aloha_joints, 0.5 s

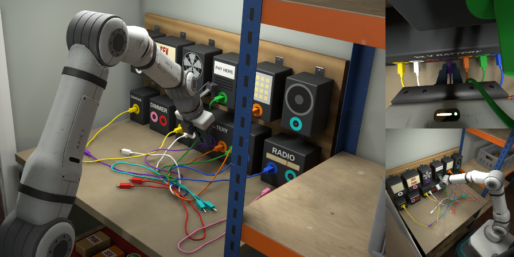R joints -16 24 101 -16 28 28, 672 147 62, 48 1 -87, 1 -100 0, 11. Torso joints 341. Camera -289 -744 667, 65 64 -40, 71 -70 4
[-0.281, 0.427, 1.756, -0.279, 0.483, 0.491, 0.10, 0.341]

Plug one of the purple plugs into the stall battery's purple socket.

[-0.271, 0.465, 1.697, -0.256, 0.503, 0.459, 0.00, 0.341]
